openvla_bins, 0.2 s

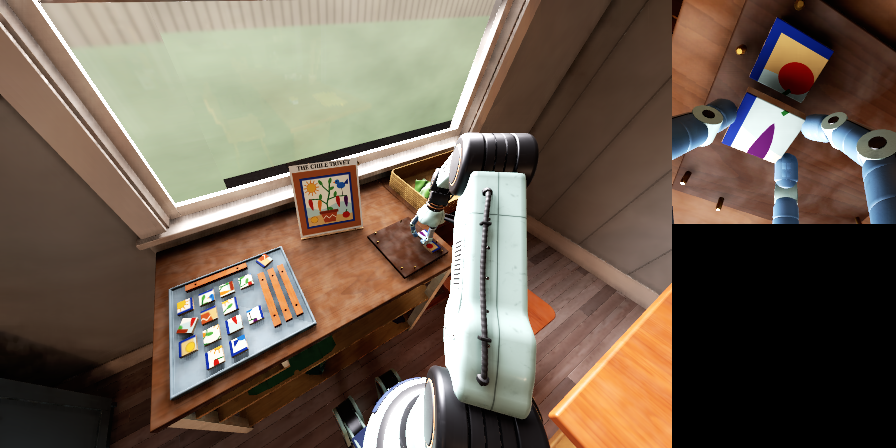R 338 46 876, -1 71 71, -87 34 -36, 44, tips 0 -45 146, 18 12 148, -19 13 148. Base. Camera 717, 0 -69 -72

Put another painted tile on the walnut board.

128 128 128 128 128 128 52 128 128 128 128 128 128 128 128 128 128 128 128
